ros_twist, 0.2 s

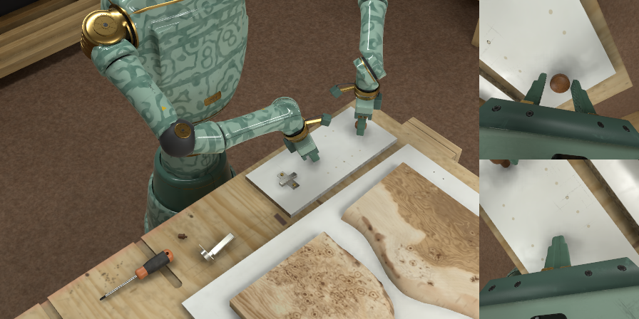R 435 124 930, 19 40 -90, 91 -41 1, 0. L 442 302 944, 1 1 -100, -63 77 0, 46. Base. Camera 1263 -820 2274, -52 43 -74, 64 76 -1

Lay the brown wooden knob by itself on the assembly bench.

right_twist: {linear: {x: 0.000, y: 0.000, z: 0.000}, angular: {x: 0.00, y: 0.00, z: 0.00}}
right_gripper: {position: 0.000}
left_twist: {linear: {x: -0.001, y: 0.000, z: 0.000}, angular: {x: 0.00, y: -0.01, z: -1.51}}
left_gripper: {position: 0.046}
cmd_vel: {linear: {x: 0.000, y: 0.000}, angular: {z: 0.00}}
